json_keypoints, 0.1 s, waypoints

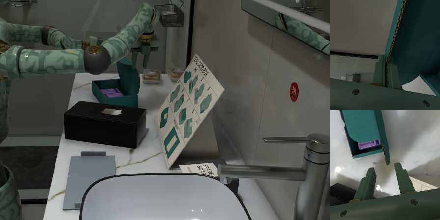R 636 -175 204, 2 31 -95, 100 -7 0, 36. L 619 49 190, 97 -6 -22, -21 1 -98, 3. Base. Camera -16 -1657 658, 43 82 -37, 89 -45 5
{"right": {"points": [633.9, -212.3, 317.7, 608.3, -172.6, 203.9, 664.1, -176.6, 203.7]}, "left": {"points": [502.4, 56.6, 216.2, 616.9, 49.0, 179.4, 621.8, 48.7, 201.4]}, "base": [0.0, 0.0, 0.000]}

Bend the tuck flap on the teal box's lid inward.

{"right": {"points": [635.7, -211.6, 316.9, 609.9, -172.0, 203.1, 665.7, -176.0, 202.9]}, "left": {"points": [510.7, 58.1, 236.9, 617.9, 50.7, 182.6, 625.4, 50.2, 201.1]}, "base": [0.0, 0.1, 0.001]}
